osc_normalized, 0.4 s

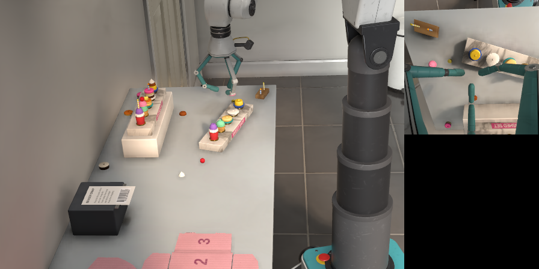R 303 -377 53, 0 0 -100, 73 69 0, 33, tips 0 -23 168, 20 12 168, -20 11 167. Base. Camera 589 1445 964, -10 -87 -49, -99 15 -8

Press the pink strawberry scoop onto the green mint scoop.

[-0.174, -0.489, -0.158, 0.010, 0.003, 0.019, 0.62, 0.000, 0.000, 0.000, 0.000, 0.000, 0.000, 0.000, 0.000, 0.000, 0.000, 0.000, 0.000]
